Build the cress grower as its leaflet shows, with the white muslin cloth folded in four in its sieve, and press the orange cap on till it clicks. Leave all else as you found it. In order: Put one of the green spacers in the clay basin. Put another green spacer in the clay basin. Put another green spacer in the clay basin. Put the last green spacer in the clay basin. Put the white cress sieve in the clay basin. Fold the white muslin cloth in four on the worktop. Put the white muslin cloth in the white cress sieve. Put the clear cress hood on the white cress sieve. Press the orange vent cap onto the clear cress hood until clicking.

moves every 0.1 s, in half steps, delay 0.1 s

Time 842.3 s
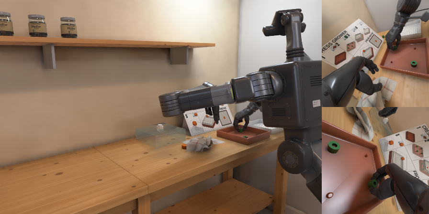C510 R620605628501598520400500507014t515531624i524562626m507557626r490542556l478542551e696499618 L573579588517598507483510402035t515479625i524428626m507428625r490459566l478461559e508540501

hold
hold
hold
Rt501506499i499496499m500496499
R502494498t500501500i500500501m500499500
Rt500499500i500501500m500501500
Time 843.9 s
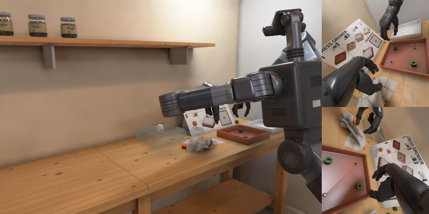C510 R620581627501598520400500507035t515522625i524572626m507572626r490541563l478540557e695476607 L573579588517598507483510402035t515479625i524428626m507428625r490459566l478461559e508540502

Rr500500502
Rl501500501
R502496500r500500501
R506492508504502500500
R513486522508506502500l500499501
R523478541514512502500
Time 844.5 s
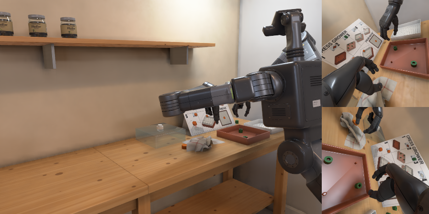C510 R620581629501598520400500508035t515522625i524572626m507572626r490541565l479540559e695476607 L573579588517598507483510402035t515479625i524428626m507428625r490459566l478461559e508540502

R534468557518516503500
R548458572522520503500e557502484
R563450582526526501500e573510480
R579448587528530501500e583516477
R593446587528534499500e589522473
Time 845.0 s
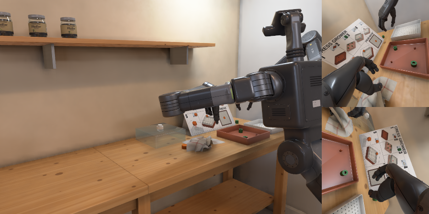C510 R630572645504593536403495522035t515522625i524572626m507572626r490541566l479539560e708477604 L573579588517598507483510402035t515479625i524428626m507428625r490459566l478461559e508540502

R607448582528536497500e593532469
R620454572524540495500e595546467
R628464562518542495500e595558465
R631478546512542494500e589570465
R627492530506540492500e581584467
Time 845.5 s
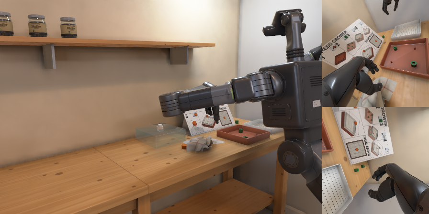C510 R659560665520584551415489551035t515522625i523572626m507572626r490541566l479539560e732486595 L573579588517598507483510402035t515479625i524428626m507428625r490459566l478461559e508540502

R618510514500538492500e569596470
R604526499492534492500e557606474
R580540487484530495500e545616479
R549546484480526507500e526616487
R515548484479522521500e508612492
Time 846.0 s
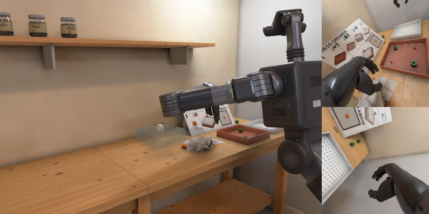C510 R688564669538584539434495575035t515522625i523572626m507572626r490541566l479539560e749512588 L573579588517598507483510402035t515479625i524428626m507428625r490459566l478461559e508540502

R486548488479518529500e494612502
R460544487477512529500e482608509
R442540486477506529500e467604517
R431534484479502527500
R425526483481498523500
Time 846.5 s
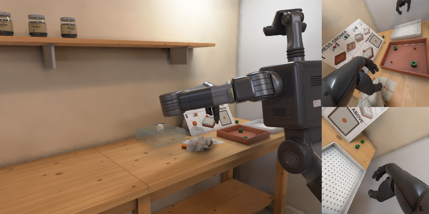C510 R683577665521596517446498584035t515522625i523572626m507572626r490541566l479539560e747540589 L573579588517598507483510402035t515479625i524428626m507428625r490459566l478461559e508540502

R423516483483494519500
R427510484487492518500e453554522
R434504486490492514500e455546519
R444500486492494512500e461534517
R458496489494494508500e472522513
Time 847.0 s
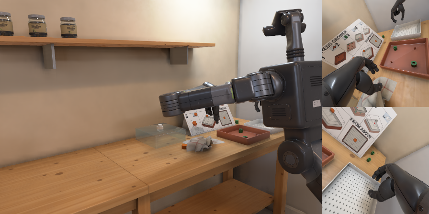C510 R663583661504600503442500582035t515522625i523572626m507572626r490541566l479539560e736556594 L573579588517598507483510402035t515479625i524428626m507428625r490459566l478461559e508540502

R474498491496496504500
R486496496
R496496498500500502500
hold
hold
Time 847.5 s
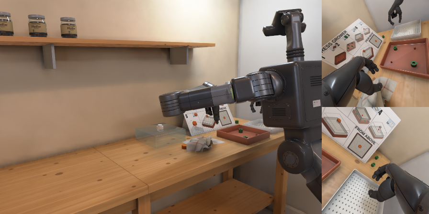C510 R657582659500600500440500580035t515522625i523572626m507572626r490541566l479539560e732559596 L573579588517598507483510402035t515479625i524428626m507428625r490459566l478461559e508540502

R496500502i500499500m500499500
R481508521t500495500i500505500m500504500
R465518543t500491500i500508500m500508500
R450526564
R439530576
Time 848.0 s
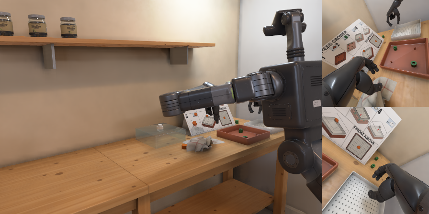C510 R654584664500600500440500580043t515518625i524576626m507576626r490541566l479539560e727561599 L573579588517598507483510402035t515479625i524428626m507428625r490459566l478461559e508540502

R435532580
R435532580
R439530576
R446528568
R462532549
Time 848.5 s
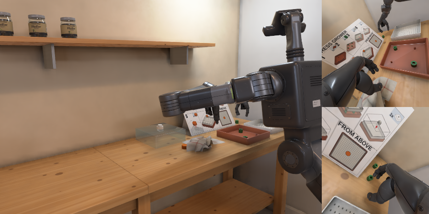C510 R638593684500600499440501580052t515513625i524580626m507580626r490541566l479539560e703564609 L573579588517598507483510402035t515479625i524428626m507428625r490459566l478461559e508540502

R479534525
R496524508
R500508500502500500500
hold
hold
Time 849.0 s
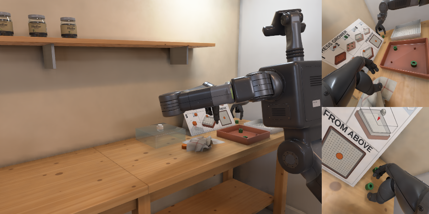C510 R633600691500600500440500580052t515513625i524580626m507580626r490541566l479539560e694564611 L573579588517598507483510402035t515479625i524428626m507428625r490459566l478461559e508540501

R500512498t500504500i500497500m500497500
R502528498t500507500i500495500m500494500
R502536498i500495500
R502530500t500505500i500494500m500494500
R500516498t500505500i500494500m500494500
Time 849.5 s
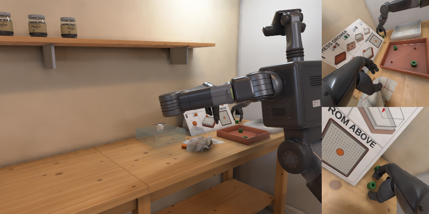C510 R633605691500600500440500580042t515519625i524575626m507575626r490541566l479539560e694566610 L573579588517598507483510402035t515479625i524428626m507428625r490459566l478461559e508540501

R500504498t500505500i500494500m500494500
Rt500506500i500494500m500494500
Rt500506500i500494500m500494500
Rt500506500i500494500m500494500
Rt500506500i500494500m500494500
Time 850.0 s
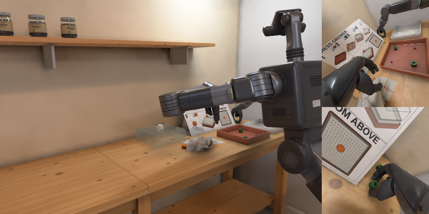C510 R633607691500600500440500580025t515526625i524566626m507566626r490541566l479539560e694567610 L573579588517598507483510402035t515479625i524428626m507428625r490459566l478461559e508540501

Rt500506500i500494500m500494500
Rt500501499i500498499m500496499
Rt500507498i500497499
Rt501512496i499495498m499497497r500500498l501501498
Rm499497498r500500497
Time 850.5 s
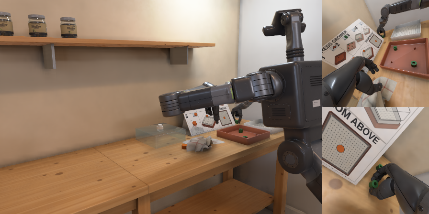C510 R633607691500600500440500580018t515528625i524562626m507561626r490541566l479539560e694567610 L573579588517598507483510402035t515479625i524428626m507428625r490459566l478461559e508540502

Rt501510497l501500497
Rr500500497l501500497
Rr500500497
R500492498
R500466498t500509498r500500497l500500498
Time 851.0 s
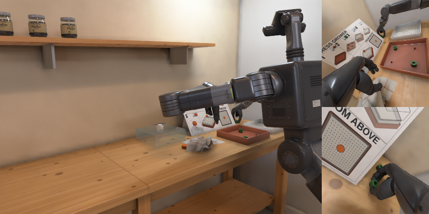C510 R633607691500600500440500580016t515531624i524562626m506561625r490540561l479539556e694567610 L573579588517598507483510402035t515479625i524428626m507428625r490459566l478461559e508540502

R500434496
R501414484500496500500
R501416462500490500500r500501498l500501498
R502446430500482500500
R505482404500474500500t501511497i499493498m500496499
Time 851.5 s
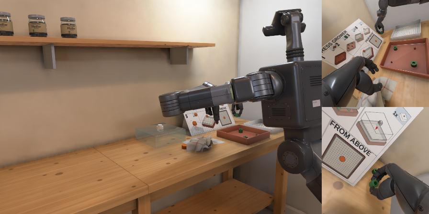C510 R633592688500600500437500578016t515530624i524562626m506561625r490540558l479540553e697563611 L573579588517598507483510402035t515479625i524428626m507428625r490459566l478461559e508540501

R506504388498470500500t501512497r499501499l500501499
R506504386498470500500i499492498m500495498
R504502384498470500500l500501499e563506468
R504502384498470500500r500501499
R504502384498470500500
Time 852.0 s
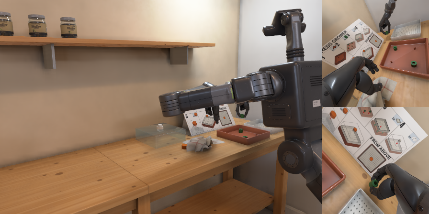C510 R634591661500600501421500561016t515531624i524562626m506561625r490542557l478541551e713567603 L573579588517598507483510402035t515479625i524428626m507428625r490459566l478461559e508540501

R504502384498470500500
R504500384498470500500
R504502384498468500500
R504508384498468500500
R506514388498470500500
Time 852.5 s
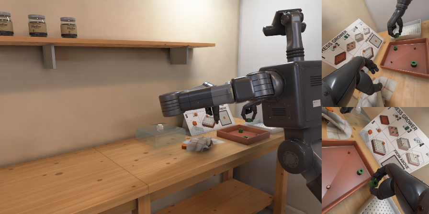C510 R635591632500600501407500538016t515531625i524562626m506561625r490542556l478542551e726566596 L573579588517598507483510402035t515479625i524428626m507428625r490459566l478461559e508540502

R506522392498472500500
R503530400498474500500
R502534428498482500500t502511497i498493498m500496499
R501534456500488500500t502509498i499494498m500497499
R501520480
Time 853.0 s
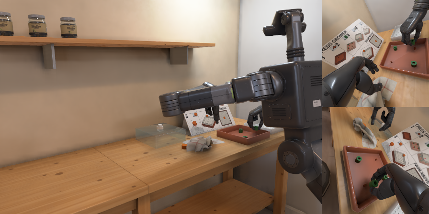C510 R636598607500600500401500516016t515531625i524562626m506561625r490542556l478542551e734566589 L573579588517598507483510402035t515479625i524428626m507428625r490459566l478461559e508540502

R500508492t501509498i499494498
hold
R500498500498500500500
hold
hold
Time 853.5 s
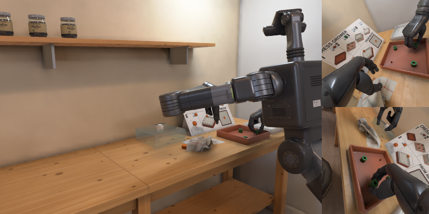C510 R636601605500600500401500514016t515530625i524562626m506561625r490542556l478542551e734567587 L573579588517598507483510402035t515479625i524428626m507428625r490459566l478461559e508540502

hold
R500506500
R502516500
R502524500
R502522500
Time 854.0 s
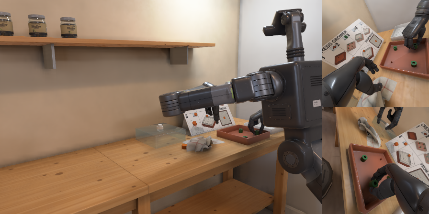C510 R636603605500600500401500514016t515530625i524562626m506561625r490542556l478542551e734567587 L573579588517598507483510402035t515479625i524428626m507428625r490459566l478461559e508540502

R500514498
R500504498502500500500
hold
hold
R500496498t500507498i499495498m500498499
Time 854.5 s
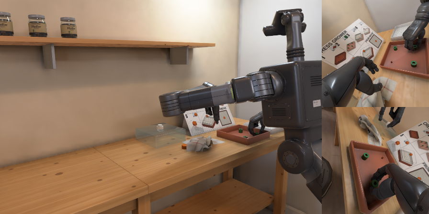C510 R636606605500600500401500514016t515530625i524562626m506561625r490542556l478542551e735568586 L573579588517598507483510402035t515479625i524428626m507428625r490459566l478461559e508540502

R500494498t500502500i500498500m500499500
R500492500t500499500i500501500m500501500
R502488500t500499500i500501500m500502500
R504468504500502500500t500498500i500502500m500502500
R512448512500504502500t500498500i500503500m500503500
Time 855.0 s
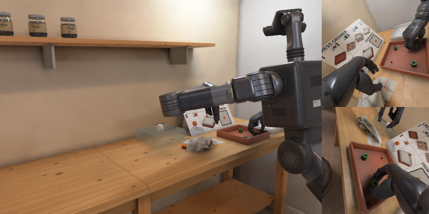C510 R636604606500600500401500514020t515528625i524564626m506562625r490542556l478542551e735567586 L573579588517598507483510402035t515479625i524428626m507428625r490459566l478461559e508540502

R531442539500512504500t500495500i500506500m500506500r500499501l500499501
R550448566500522504500t500491500i500510500m500511500r500497503
R557456586500528506500t500487500i500514500m500515500r500498506l501498505e542444491
R551462594500530508500l501499504e530456493
R535472599500534508500t500494499i500506499r500500503l501498504
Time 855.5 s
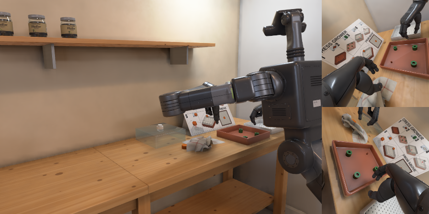C510 R646591620496600500404496529044t515517625i524577626m506576626r490540560l479540554e742556587 L573579588517598507483510402035t515479625i524428626m507428625r490459566l478461559e508540502

R517480603500538508500r500500502l500500504
R499488604502538508500r500500502
R491494604502538508500r500500502
R485498604502540508500r500500502
R484498606502540510500r500500502
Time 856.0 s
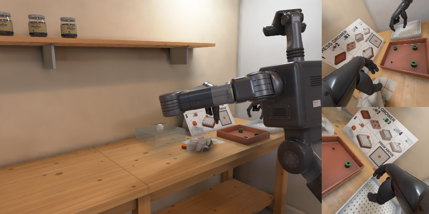C510 R648588647489599502420490559052t515514624i524580625m506580625r490540564l478539559e738558590 L573579588517598507483510402035t515479625i524428626m507428625r490459566l478461559e508540502

R483498603502538510500
R485498604502540508500
R483498603502540508500
R483500603504540508500
R477502599504540508500
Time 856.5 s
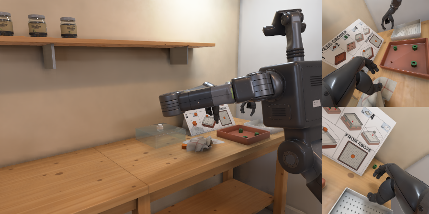C510 R644588675482598507445485582052t515514624i524580625m506580625r490540566l478540559e722566599 L573579588517598507483510402035t515479625i524428626m507428625r490459566l478461559e508540502

R467504597502540508500
R449512590502536508500
R431520584504534506500
R420528571504532506500
R418530561504528506500
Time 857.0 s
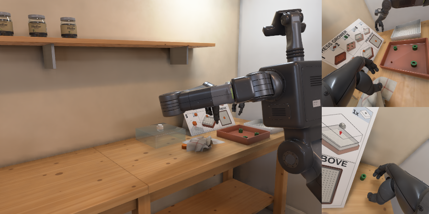C510 R632592699479597513476482595052t515514624i524580625m506580625r490540566l478540559e698568608 L573579588517598507483510402035t515479625i524428626m507428625r490459566l478461559e508540502

R439534540502518504500
R465534519502510500500
R488524506
hold
hold
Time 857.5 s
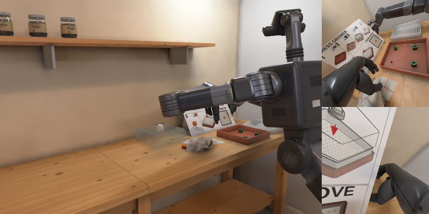C510 R622600707478596516488481597052t515514624i524580625m506580625r490540566l478540559e680567610 L573579588517598507483510402035t515479625i524428626m507428625r490459566l478461559e508540501

hold
hold
hold
R498496498
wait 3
R502512498t500505500i500495500m500495500
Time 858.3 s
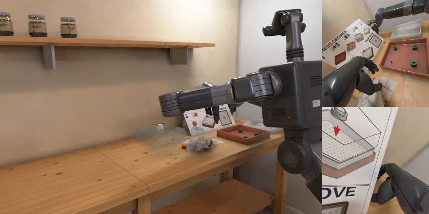C510 R621600707478596517488480597052t515514624i524580625m506580625r490540566l478540559e680567610 L573579588517598507483510402035t515479625i524428626m507428625r490459566l478461559e508540501

R504528498
R504536498t500505500i500495500m500495500
R502530498t500504500i500496500m500495500
R500518498t500503500i500496500m500495500
R500506498t500503500i500496500m500495500
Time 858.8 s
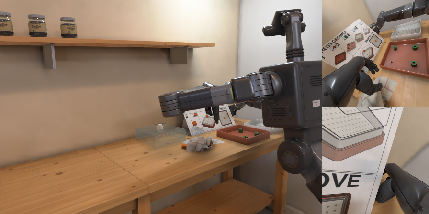C510 R621606707478596517488480597039t515520624i524574625m506573625r490540566l478540559e679568609 L573579588517598507483510402035t515479625i524428626m507428625r490459566l478461559e508540501

Rt500503500i500496500m500495500
Rt500503500i500496500m500495500
Rt500504500i500496500m500495500
Ri500496500m500495499
Rt500504500i500496500m500495499
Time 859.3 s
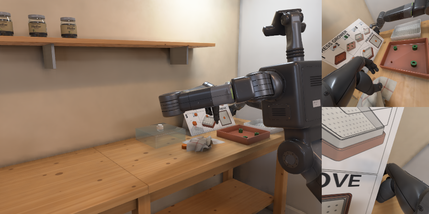C510 R621606707478596516487480597029t515522624i524567625m506565625r490540566l478540559e679568609 L573579588517598507483510402035t515479625i524428626m507428625r490459566l478461559e508540502

Rt500504500i500496500m500495500
Rt500504500i500496500
Rt500504500i500496500m500496500
Rt499504500i500496500m500495500
R502504498t499500500i500496500m500499500
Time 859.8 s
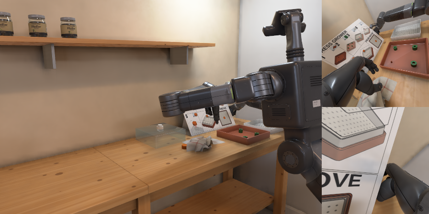C510 R621606707478596517487480597020t516526624i524561625m506559625r490540566l478540559e678568609 L573579588517598507483510402035t515479625i524428626m507428625r490459566l478461559e508540502

Rm500501500
Ri500499500m500501500
Rt500501500i500501500
Rt500499500i500502500
Rt500498500i500503500m500501500
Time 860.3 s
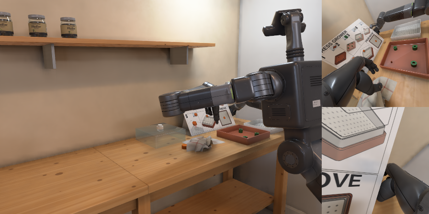C510 R621606707478596517487480597020t515526624i524561626m506560626r490540566l478540559e678568609 L573579588517598507483510402035t515479625i524428626m507428625r490459566l478461559e508540502

Rt500497500i500503499m500502499
Rt500496501i500503500m500503500
Rt500493501i500504500m500504500
Rt500492500
Rt500491501
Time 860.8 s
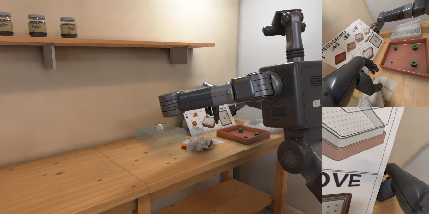C510 R621606707478596517488480597025t516525624i524566625m506564626r490540566l478540559e679568609 L573579588517598507483510402035t515479625i524428626m507428625r490459566l478461559e508540502

Rt500491501
R502504496498500500500t499491501
R502506498492500500500t499491501
R500508498486502498500
R500508498484500497500t499491501
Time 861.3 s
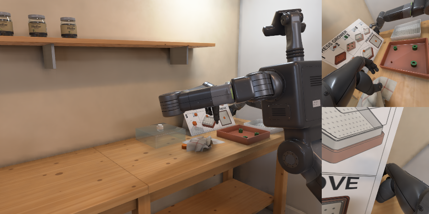C510 R621606707478597514488483598029t516522624i524567625m506565626r490540566l478540559e678567610 L573579588517598507483510402035t515479625i524428626m507428625r490459566l478461559e508540502

R498508496488500498500
Rt499491501
hold
Rt500491501
hold
Rt499499501i499497500m500496500
Rt500505500i499495500m500494500
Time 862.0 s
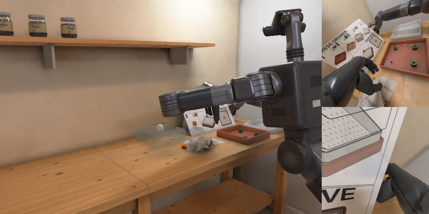C510 R621607707479598508488490599031t515520624i524567625m506564626r490540566l478540559e675564612 L573579588517598507483510402035t515479625i524428626m507428625r490459566l478461559e508540502

Rt500506500i500495500m500494500
Rt500507500i500494500m500494500
Rt500507500i500494500m500494500
Rt500507500i500494500m500494500
Rt500503499i500494499m500498499
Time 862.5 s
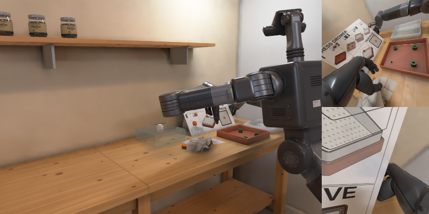C510 R621607707479598507488490599018t515524625i524559626m506556626r490540566l478540559e675564612 L573579588517598507483510402035t515479625i524428626m507428625r490459566l478461559e508540502

Rt500506498i500498499m500497498
Rt500511498i499497499m500496498r500500499
Rt501516497i499496498m499494497r500500497l500500497
Rt501517497i499495498l501500497
Ri499494498m499493497r500500497
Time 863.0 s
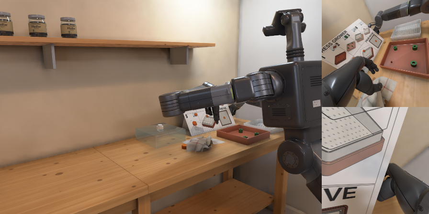C510 R621607707479598507488490599016t515525625i524557625m506554626r490540564l478540557e675564612 L573579588517598507483510402035t515479625i524428626m507428625r490459566l478461559e508540502

Rr500500497l501501498
Ri498493498l500501498
Rm500494497r500500497l500500498
Rr500501497l500500498
R506498492
R515484484r500501498l500501498
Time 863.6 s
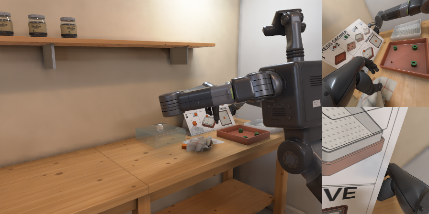C510 R621607707479598507488490599015t516526625i524557626m506554626r490540559l479540553e675564612 L573579588517598507483510402035t515479625i524428626m507428625r490459566l478461559e508540502

R529474467
R544472447t500511498i499494498m500495498r500501498l500501498
R552482438t500512497
R548486442t500513497r499501499e575526474
R533490457t501515496i499493497m499494497r499502499
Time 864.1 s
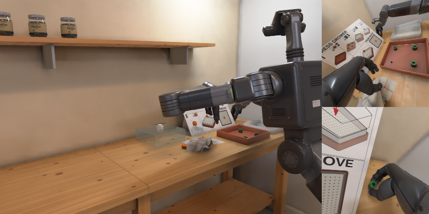C510 R630602696479598508488489599015t515526625i524558626m507554626r490542556l478542551e688572607 L573579588517598507483510402035t515479625i524428626m507428625r490459566l478461559e508540501

hold
hold
R500498498t500511498i498494499m500495498
hold
R502494492i498494498
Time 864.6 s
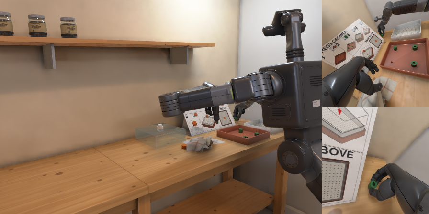C510 R633602692479598507488490599015t515526625i524558626m506554626r490543556l478542551e695573605 L573579588517598507483510402035t515479625i524428626m507428625r490459566l478461559e508540502

R503482470500502500500t501511497
R502470440
R501460414500504500500
R497456400500506500500t501513497
R486464393498508500500t501514497i499493498m499494497
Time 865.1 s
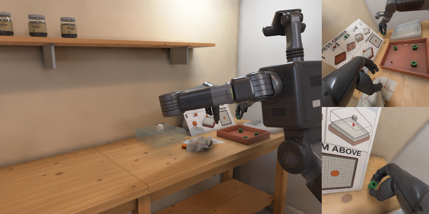C510 R633596679479597508490489599015t515526625i523557626m507554626r490543556l478542551e701576601 L573579588517598507483510402035t515479625i524428626m507428625r490459566l478461559e508540502

R472476389498508500500t501515497m499493497
R462490391498506500500
R456496390498506500500i499492497
R454498392498508500500
R452498392500508500500e463526481
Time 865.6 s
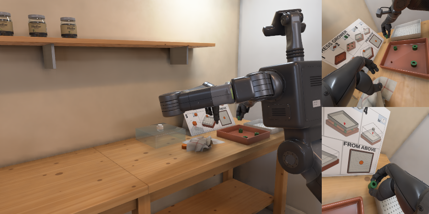C510 R625592652480597509497490599015t515526625i524557626m506554626r490543556l478542551e701583594 L573579588517598507483510402035t515479625i524428626m507428625r490459566l478461559e508540502

R452500392500506498500
R452500392498506498500
R443506396498508500500
R437512404500508500500
R427518416500506500500
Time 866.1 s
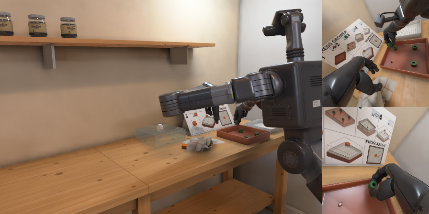C510 R612593626481598511504490599015t515526625i524557626m506554626r490543556l478542551e689590588 L573579588517598507483510402035t515479625i524428626m507428625r490459566l478461559e508540502

R426522428500506500500t501512497i498495498m500496498e427514474
R444530448
R467530471m500495498
R488520488498500500500t501513497i499493498m500494497
Rt501511497i499494498m500495497
